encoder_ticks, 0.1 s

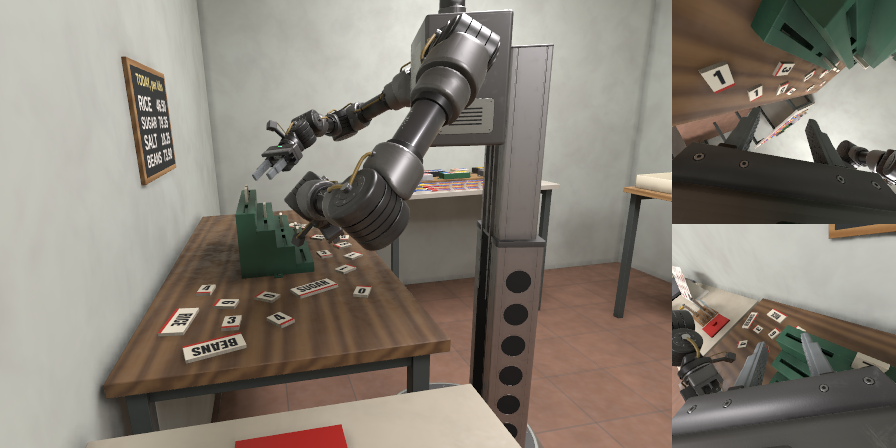R joints 62 36 -76 113 -29 -20 -97, 548 -12 268, 41 78 -47, 86 -51 -10, 47. L joints 33 39 -65 113 -41 -4 -16, 367 32 121, -2 -87 -50, 55 -42 72, 63. Torso joints 843. Base. Camera 240 1108 419, 10 -96 -25, -100 -9 -4
2759,2461,1178,3330,1720,1817,939,47,2424,2497,1309,3337,1585,2003,1870,63,843,0,0,2048

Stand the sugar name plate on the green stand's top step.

2759,2461,1178,3329,1721,1818,939,47,2558,2465,1243,3234,1378,2066,1950,63,843,0,0,2048
